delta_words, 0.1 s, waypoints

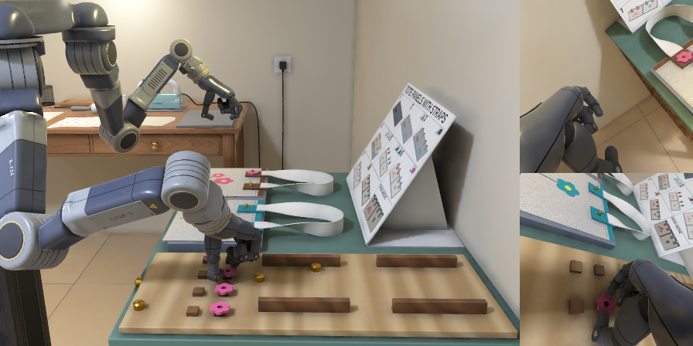R -60 454 846, 0 100 0, 53 -1 85, 14, tips 17 26 107, 17 67 108, 6 43 68, -10 40 61, -21 39 55. L -118 345 1599, 0 100 0, -100 0 5, 30, tips 16 -16 107, 16 -78 108, 6 -44 74, -10 -40 66, -21 -39 60. Base. Camera 473, 0 30 95, 100 1 0

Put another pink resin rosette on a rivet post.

R right 1 up 23 away 9 cw 1 close 4t500502499i500497499m500500499r500500499l500501499 L right 0 tipaway 0 open 1t500501500i500500500m500500498r500500500l500500500 B500501500
